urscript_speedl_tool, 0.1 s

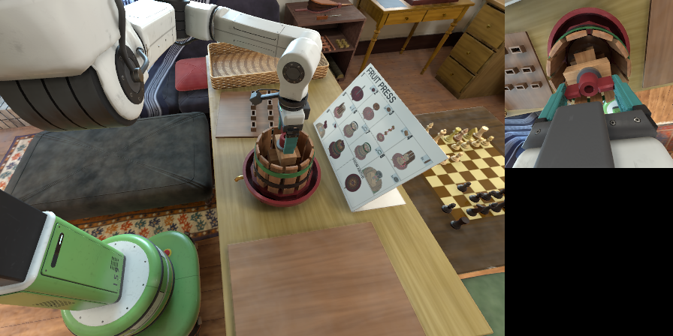R 90 486 448, -1 100 1, 8 1 -100, 84. Base. Camera 705, -1 82 57, 100 1 0

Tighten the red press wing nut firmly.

speedl(in_tool([0.000, 0.000, 0.000, 0.00, 0.00, 0.00]), a=5)
rq_move(0)
set_base([0.000, 0.000, 0.00])
